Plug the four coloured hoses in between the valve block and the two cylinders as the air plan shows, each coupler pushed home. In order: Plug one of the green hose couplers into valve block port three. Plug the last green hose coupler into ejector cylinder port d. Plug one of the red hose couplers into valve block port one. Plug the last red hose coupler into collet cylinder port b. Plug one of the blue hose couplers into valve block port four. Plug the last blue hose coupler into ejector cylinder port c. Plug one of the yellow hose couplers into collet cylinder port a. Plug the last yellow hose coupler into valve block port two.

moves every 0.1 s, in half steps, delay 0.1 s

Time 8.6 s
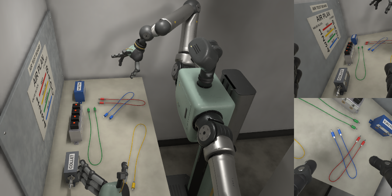C539 R482678530457590498434470569082t500449645i523601631m500548647r477601631e567611586 L474670369458510590586535537126t500576645i523426647m500426647r477426647e576690329

hold
hold
hold
hold
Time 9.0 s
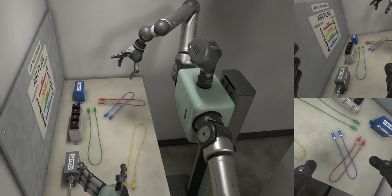C539 R481678529458591498434470569082t500449645i523601631m500548647r477601631e567611586 L474670368458509590586535537126t500576645i523426647m500426647r477426647e576690329

hold
R502496501 L502496501
R502488501e498488499 L502486501e500488500
R501478503e498476499 L503476504e500478500
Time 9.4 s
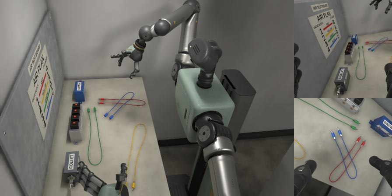C539 R481676529458591498434470569082t500449645i523601631m500548647r477601631e567610586 L474668368458509590586535537126t500576645i523426647m500426647r477426647e576689329

R503468504e498466499 L504468505e500468500
R503460504e498460499 L503460504e500462500
R503452504e499458497 L503450504e498456499
R501448503e502456496 L503446504e498452499
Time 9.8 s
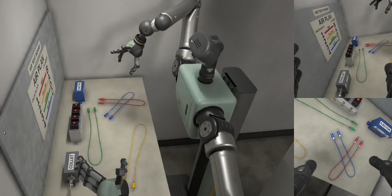C539 R481668529458591498434470569082t500449645i523601631m500548647r477601631e567602586 L474661368458509590586535537126t500576645i523426647m500426647r477426647e576680329

R501454503e499456497 L504452502e500456500
R503458504e498458499 L504456502e500458500
R503456504e498458499 L503456504e500458500
R503460504e498458499 L503458504e500460500
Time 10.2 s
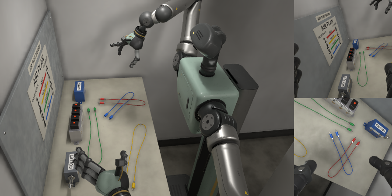C539 R481658529458591498434470569082t500449645i523601631m500548647r477601631e567592585 L474650368458509590586535537126t500576645i523426647m500426647r477426647e576671329

R504462502e498458499 L503460504e500460500
R502456501e498456499 L503456504e500458500
R501456503e498458499 L503456504e500458500
R503458504e498458499 L503456504e498458499
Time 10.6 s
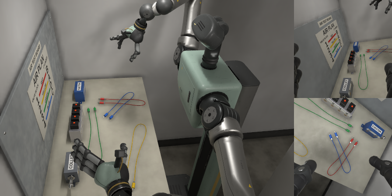C539 R481649529458591498434470569082t500449645i523601631m500548647r477601631e567583585 L474642368458509590586535537126t500576645i523426647m500426647r477426647e576662329

R503458504e498458499 L503456504e500458500
R503460504e497458501 L503458504e500460500
R503462504e497458501 L503460504e500460500
R503460504e498458499 L504460502e500460500
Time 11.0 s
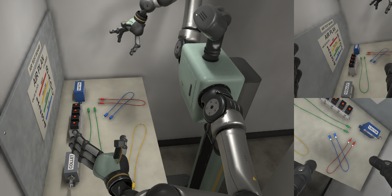C539 R481640529458591498434470569082t500449645i523601631m500548647r477601631e567574585 L474632368458509590586535537126t500576645i523426647m500426647r477426647e576652329

R501456503e498458499 L504456502e500458500
R501458503e498458499 L503456504e498460499
R503460504e498458499 L503458504e500460500
R503458504e498458499 L503456504e500458500
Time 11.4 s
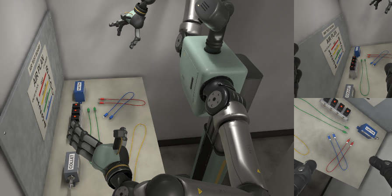C539 R481630529458591498434470569082t500449645i523601631m500548647r477601631e567565585 L474622368458509590586535537126t500576645i523426647m500426647r477426647e576643329

R503458504e498458499 L504456505e500458500
R503460504e498458499 L504460505e500460500
R503464504e496458500 L503464504e500462500
R504472502e492460503 L503470504e500466500
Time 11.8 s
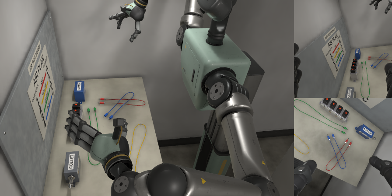C539 R481622529458591498434470569082t500449645i523601631m500548647r477601631e567556585 L474614368458509590586535537126t500576645i523426647m500426647r477426647e576634329

R504482502e495474502 L503482504e500478500
L503490504
hold
hold
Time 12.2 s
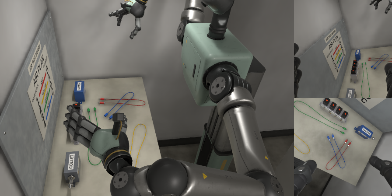C539 R481621529458591498434470569082t500449645i523601631m500548647r477601631e567553586 L474613368458509590586535537126t500576645i523426647m500426647r477426647e576632329

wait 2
R502498505
R498496508497504501500
R492494512490512502500
R483492516482520504500
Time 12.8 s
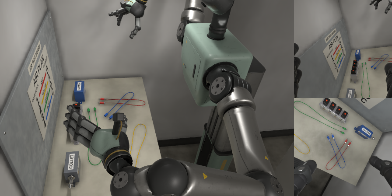C539 R481620530457590498436471571082t500449645i523601631m500548647r477601631e567554587 L474613368458509590586535537126t500576645i523426647m500426647r477426647e576632329

R475488526475526505500e499524529
R468488535468534506500e502532535
R463488541459542506500e498540542
R456492549453550503500e494548546
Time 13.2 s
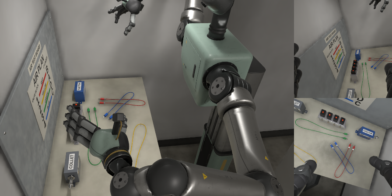C539 R473618536452587487459490591082t500449645i523601631m500548647r477601631e567561595 L474613368458509590586535537126t500576645i523426647m500426647r477426647e576632329

R449498559447558502500e490556549
R444508564445560498500e488564550
R441520571439566496500e480574551
R437538573437570492500e476582551
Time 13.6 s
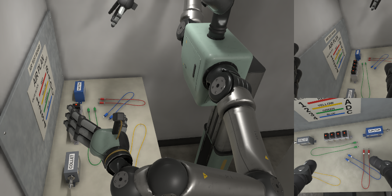C539 R462619547446581477497526597082t500449645i523601631m500548647r477601631e564575606 L474613368458509590586535537126t500576645i523426647m500426647r477426647e576632329

R435556572433572486500
R436574566431574480500
R437594557432574474500
R439610543437572470500e447596524
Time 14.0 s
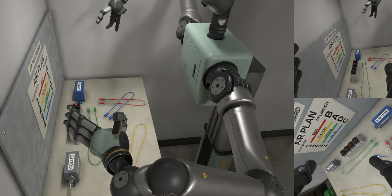C539 R447632561441574468550564558082t500449645i523601631m500548647r477601631e556596615 L474613369458509590586535537126t500576645i523426647m500426647r477426647e576632329

R444628525441570467500e440600516
R448640505445566463500e435598509
R455646486450564461500e426590495
R464648470458562460500e428590487
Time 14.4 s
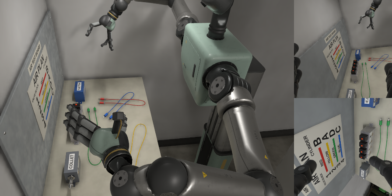C539 R433666565445576465583554487082t500449645i523601631m500548647r477601631e542616617 L474612369458510590586535537126t500576645i523426647m500426647r477426647e576632329

R472652454463558458500e421586479
R479646444472554458500e419574469 L504498500
R485632438479550462500e420560463
R496622437486546466500e428550460
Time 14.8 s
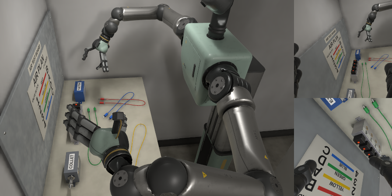C539 R428698553457584467580519444082t500449645i523601631m500548647r477601631e525633611 L473612369458510590586535537126t500576645i523426647m500426647r477426647e576632329

R501612437492542469500e431548455
R504594444497536476500e435540453
R506586449500532478500e439532453
R506570458502528483500e448522457
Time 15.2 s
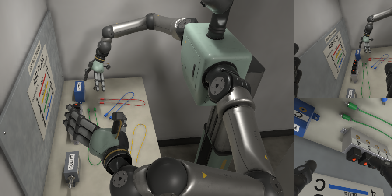C539 R428719542466590474565503424082t500449645i523601631m500549647r477601631e511641602 L473612368458510590586535537126t500576645i523426647m500426647r477426647e576632329

R507556465504524488500e457516462
R506544471505520491500e462512465
R506534480504514493500e470510471
R505522487503510495500e478508477
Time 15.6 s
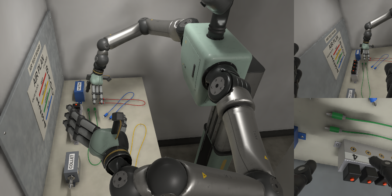C539 R429731534470594482551500414082t500449645i523601631m500549647r477601631e504644595 L473612368458509590586535537126t500576645i523426647m500426647r477426647e576632329

R504514493504508497500e484506483
R504504497e491502491
R503500499500500500500
R502498501
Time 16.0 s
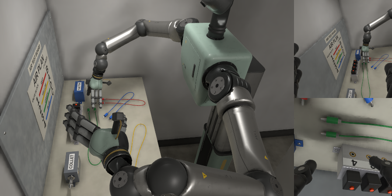C539 R429734533471595485547500412082t500449645i523601631m500549647r477601631e502644593 L473612368458509590586535537126t500576645i523426647m500426647r477426647e576632329

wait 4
R502498501
hold
hold
R489536486t500502500i500502498m500498500r500502498
R480574474t500506500m500495500
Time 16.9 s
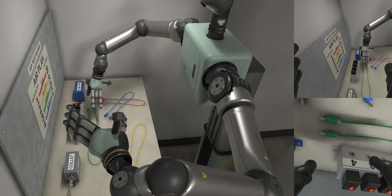C539 R428736532471595485548500412082t500449645i523601631m500548647r477601631e501646591 L474612368458509590586535537126t500576645i523426647m500426647r477426647e576632329

R483584476t500509500m500491500
R489566486t500511500m500489500
R497536496m500489500
R504510502t500506500m500489500
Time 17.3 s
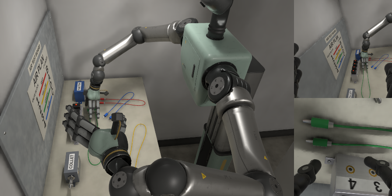C539 R425751527472595485548500412061t500459645i523600631m500537647r477600631e498653585 L473613368458509590586535537126t500576645i523426647m500426647r477426647e576632329

Rt500507500m500488500
Rt500509500m500488500
Rt500511500m500489500
Rt500512500m500495500
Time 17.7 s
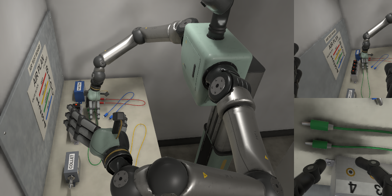C539 R426751528471595485548500412038t500468645i523600631m500523647r477600631e498653585 L474612368458509590586535537126t500576645i523426647m500426647r477426647e576632329

R500500500t500505500m500495500
R496500498500504500500t500506500m500495500
R494502499500510500500t500506500m500495500
R492502498499512502500m500495500
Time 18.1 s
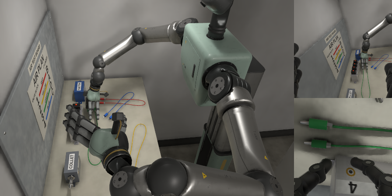C539 R424751527471595486544500410024t500476645i523600631m500518647r477600631e498654584 L474612368458509590586535537126t500576645i523426647m500426647r477426647e576632329

R492504498499510502500t500506500m500495500
R495506497500508500500t500506500m500495500
R498508499500508500500t500506500m500494500
R499508502500508500500t500506500m500494500
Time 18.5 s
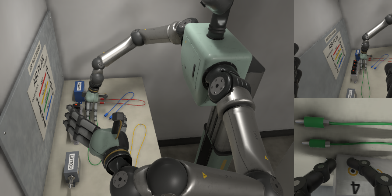C539 R423753527470595488538500408012t500482645i523600631m500512647r477600631e497655582 L473612368458509590586535537126t500576645i523426647m500426647r477426647e576632329

R499508502500508500500t500506500m500494500
R498508499500508500500t500506500m500494500
R498510499500508500500t500506500
R500510500t500506500
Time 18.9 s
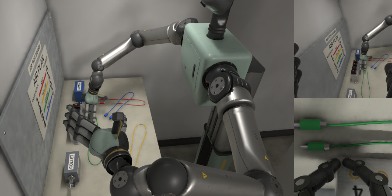C539 R422755526469595490532500405000t500489645i523600631m500505647r477600631e496657580 L474612368458509590586535537126t500576645i523426647m500426647r477426647e576632329

R504510502t500502499m500498499
R504510502t500505498i500501499m500492496r500501499
R503510504t500510495i500498501m500484492r500498501
R501510503t500515492i500495504m500477487r500495504
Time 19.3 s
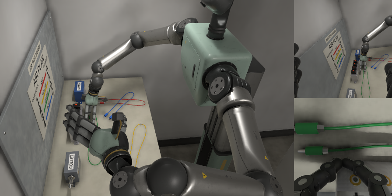C539 R422757526469595490532500405000t500491645i523599633m500504647r477599633e496658579 L474612368458509590586535537126t500576645i523426647m500426647r477426647e576632329

R502508501i500494505r500494505
R502506501i500495503r500496503
R502506501i500497502r500497502
R502504501i500497502r500497502
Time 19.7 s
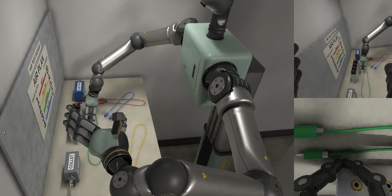C539 R422760526469595490532500405000t500492644i523591639m500504646r477591638e496659578 L473612368458509590586535537126t500576645i523426647m500426647r477426647e576632329

Ri500494503r500497502
Ri500495503r500497502
Ri500496502r500497502
R504498502i500495502r500498501
R512498504
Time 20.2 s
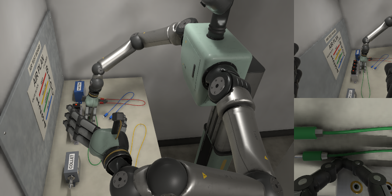C539 R422760526469595490532500405000t500492644i523585642m500504646r477588641e496659578 L473612368458509590586535537126t500576645i523426647m500426647r477426647e576632329

R522498505i500495502r500499500
R537498508i500496502r500498501
R549498510m500477487r500496502
R557498512r500496502e522492532
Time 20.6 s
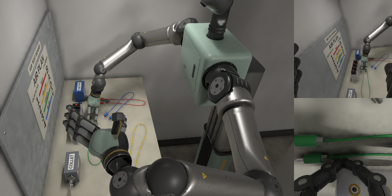C539 R428760527469595490532500405000t500492644i523579644m500504646r477585642e500658584 L473612368458509590586535537126t500576645i523426647m500426647r477426647e576632329

R558500510e522490532
R558500510r500497501
R558502510500500500500r500497501
R549500510r500497501
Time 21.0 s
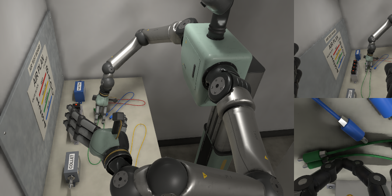C539 R440759529469595490532500405000t500492644i523578645m500504646r477581644e506657591 L474612368458509590586535537126t500576645i523426647m500426647r477426647e576632329

R539500507r500497501
R529500506
R516498504
R499492502
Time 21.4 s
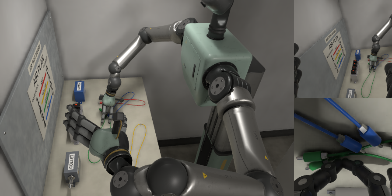C539 R448759530469595490532500405000t500492644i523578645m500504646r477577645e509656594 L474612368458509590586535537126t500576645i523426647m500426647r477426647e576632329

R487482500
R488466498
R496454500
R505446503
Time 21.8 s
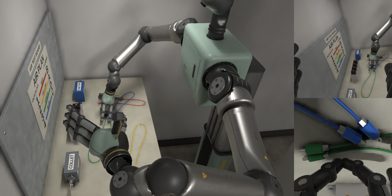C539 R446754530469595490532500405000t500492644i523578645m500504646r477577645e508653594 L473612368458509590586535537126t500576645i523426647m500426647r477426647e576632329

R510448503m500478487
R507468504
hold
hold
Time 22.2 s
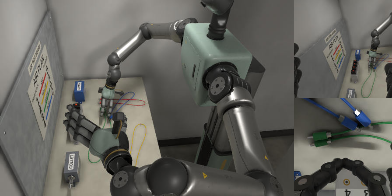C539 R447746530469595490532500405000t500492644i523578645m500504646r477577645e509651596 L474612368458509590586535537126t500576645i523426647m500426647r477426647e576632329

R502500501
R496500500500502500500t500513494m500479488r500501500
R470506500500512500500t500506496i500507496m500488493r500508496
R448512500500520500500t500495499i500514492m500505498r500514492
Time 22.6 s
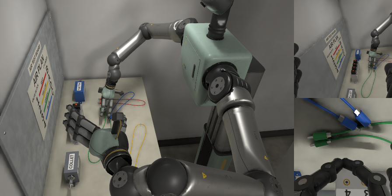C539 R445746530469595490530500405000t500492644i523578645m500504646r477578645e507652594 L474612368458509590586535537126t500576645i523426647m500426647r477426647e576632329

R448520500500522500500t500488500i500519489m500515500r500518489
R464522499499520502500t500488501i500517489m500515501r500515490
R484512501501512503500i500511491r500510493
R499502502r500507494
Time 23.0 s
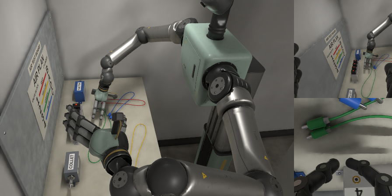C539 R435751530468595495515500401017t500482644i523599633m500516646r477597634e503655589 L473613368458509590586535537126t500576645i523426647m500426647r477426647e576632329

R504498505500500500500i500503497m500502500
Ri500502498
hold
R500500500
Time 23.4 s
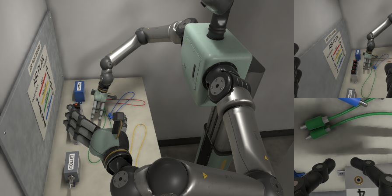C539 R436751530468595495515500401023t500479645i523598633m500519646r477602629e503655589 L474612368458509590586535537126t500576645i523426647m500426647r477426647e576632329

Ri500505496
R499500502t500504500m500497500
R495500502t500505500m500495500
R491502500t500505500e489496490
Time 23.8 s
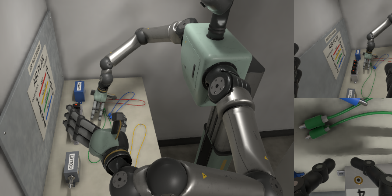C539 R435751530468595496515500401021t500480645i523601631m500518646r477602629e502655588 L473612368458509590586535537126t500576645i523426647m500426647r477426647e576632329

R492502498t500505500m500495500
R491502500t500505500m500495500
R493504501t500505500m500495500
R494504499t500505500m500495500
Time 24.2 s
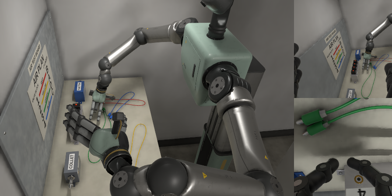C539 R432752529468595495515500401008t500487645i523602630m500512647r477602629e501655587 L473612368458509590586535537126t500576645i523426647m500426647r477426647e576632329

R497506501t500505500m500495500
R499510502t500505500m500495500
R497510501t500505500m500495500
R497510501t500504499i500501499m500494498r500500501
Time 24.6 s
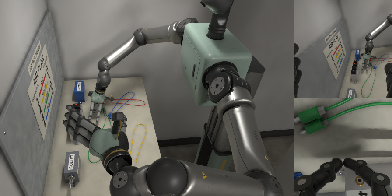C539 R431754529468595495515500401000t500491645i523602630m500507647r477602629e500656585 L474612368458509590586535537126t500576645i523426647m500426647r477426647e576632329

R499510502t500509496i500498502m500486493r500498502
R500510500t500514493i500495504m500478488r500494505
R502508501t500515492i500493506m500477487r500494505
R501510503i500493505m500478488r500494505
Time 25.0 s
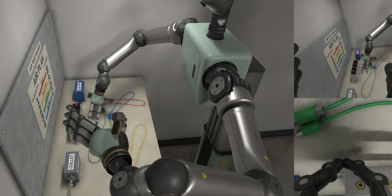C539 R431756529468595495515500401000t500493645i523598633m500505646r477599632e500657584 L473612368458509590586535537126t500576645i523426647m500426647r477426647e576632329

R501510503i500494505r500494505
R502508501t500514493i500494504r500493505
R502508501i500493504r500493504
R502508501i500495503r500493504
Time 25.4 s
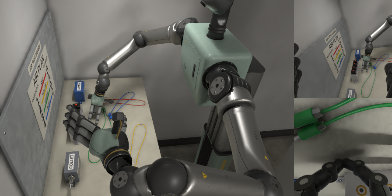C539 R431758529468595495515500401000t500493644i523590639m500505646r477592638e500658584 L474612368458509590586535537126t500576645i523426647m500426647r477426647e576632329

R502506501i500495503r500493504
Ri500495503r500493504
R503500504r500493504
Rr500494503
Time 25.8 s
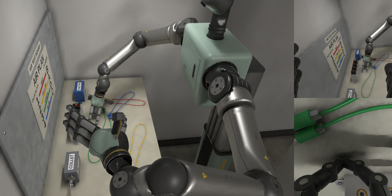C539 R431760529468595495515500401000t500493644i523584643m500505646r477583643e500659583 L473612368458509590586535537126t500576645i523426647m500426647r477426647e576632329

hold
R504500502r500497501
R512498504
R522498505
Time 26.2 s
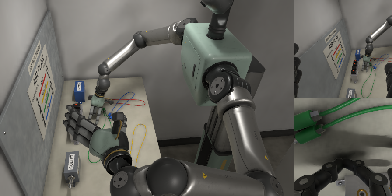C539 R431760529468595495515500401000t500493644i523583643m500505646r477578645e501659584 L474612368458509590586535537126t500576645i523426647m500426647r477426647e576632329

R535498507
R545498510
R552500509
R554500510
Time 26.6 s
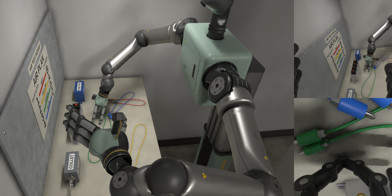C539 R439760531468595495515500401000t500493644i523582644m500505646r477577645e505658589 L474612368458509590586535537126t500576645i523426647m500426647r477426647e576632329

R546500508
R537500506i500499500
R527500505
R516498504i500498501
